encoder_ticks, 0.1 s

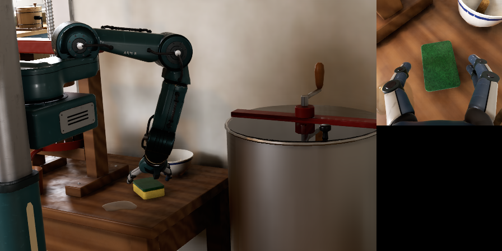R joints 5 35 91 108 108 52 -114, 463 -9 51, 50 55 -67, 74 -67 0, 95, tips 0 -55 122, 10 54 123, -10 54 123. Torso joints 710. Camera -934 -996 626, 83 50 -24, 51 -86 -5
2100,2447,3086,3272,3282,2635,745,95,0,-55,122,10,54,123,-10,54,123,710

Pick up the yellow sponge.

2095,2438,3141,3204,3288,2634,761,95,0,-55,122,10,54,123,-10,54,123,710
